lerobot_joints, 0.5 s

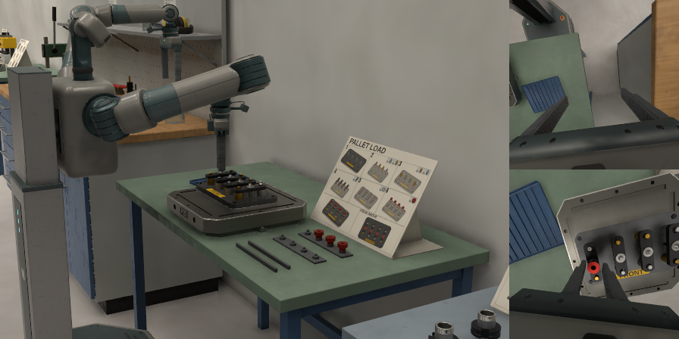R joints 114 35 -110 126 -78 74 107, 473 -137 153, 0 0 -100, -36 -93 0, 39. L joints -22 132 29 89 128 -91 18, 540 469 393, 0 0 -100, 0 100 0, 128. Torso joints 625. Base. Camera -513 -2217 703, 46 86 -24, 88 -47 0
{"right_j1.pos": 113.5, "right_j2.pos": 35.1, "right_j3.pos": -109.9, "right_j4.pos": 125.7, "right_j5.pos": -77.6, "right_j6.pos": 74.4, "right_j7.pos": 106.7, "right_grip.pos": 30, "left_j1.pos": -21.9, "left_j2.pos": 132.0, "left_j3.pos": 29.1, "left_j4.pos": 88.6, "left_j5.pos": 128.4, "left_j6.pos": -91.2, "left_j7.pos": 17.9, "left_grip.pos": 100, "t1.pos": 624.7, "forward.pos": 0.0, "left.pos": 0.0, "turn_left.pos": 0.0}

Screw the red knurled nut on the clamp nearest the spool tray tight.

{"right_j1.pos": 109.3, "right_j2.pos": 36.4, "right_j3.pos": -104.5, "right_j4.pos": 125.8, "right_j5.pos": -79.1, "right_j6.pos": 78.5, "right_j7.pos": 35.2, "right_grip.pos": 30, "left_j1.pos": -21.9, "left_j2.pos": 132.1, "left_j3.pos": 29.1, "left_j4.pos": 88.6, "left_j5.pos": 128.4, "left_j6.pos": -91.2, "left_j7.pos": 17.9, "left_grip.pos": 100, "t1.pos": 624.4, "forward.pos": 0.0, "left.pos": 0.0, "turn_left.pos": 0.0}
